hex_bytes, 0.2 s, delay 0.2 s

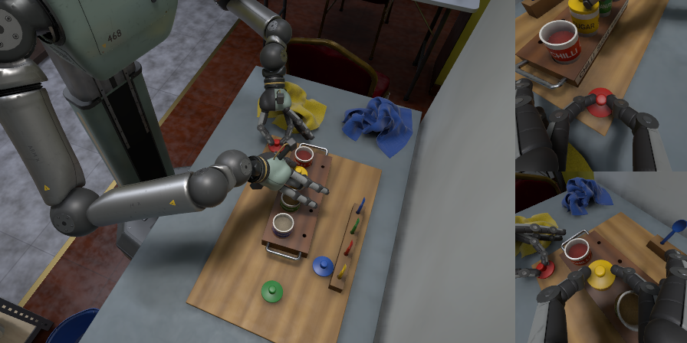R 105 742 509, 65 64 41, 54 -1 -84, 29, tips 0 -24 145, 23 93 137, 0 22 147, -23 95 136. L 62 805 662, 6 69 -72, -100 1 -6, 11, tips 0 15 145, 23 -97 133, 0 -13 146, -23 -94 137. Base. Camera 1664, 1 83 56, 100 -1 0

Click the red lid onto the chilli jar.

81686B70D7A97FF849C598008008008008137F380080080080081C7E79027D0755800800800FFF8007F27F380083381580080D7F380081880E800800800
